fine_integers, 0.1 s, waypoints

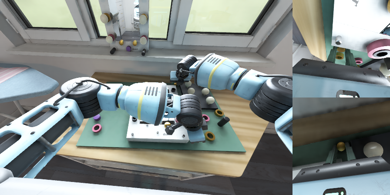R 749 -158 32, 44 1 -90, 3 -100 1, 27. L 401 -199 32, 2 -44 -90, 100 4 0, 26. Base. Camera 221 5 457, 67 5 -74, 7 -100 0
74876,-15812,3160,-30610,-555,-7039,2669,40139,-19901,3174,19303,19994,-4458,2628,0,0,0

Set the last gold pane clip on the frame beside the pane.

74646,-15616,4351,-30548,-514,-6970,1754,40127,-19789,4742,19263,20024,-4433,1723,32,-65,-6
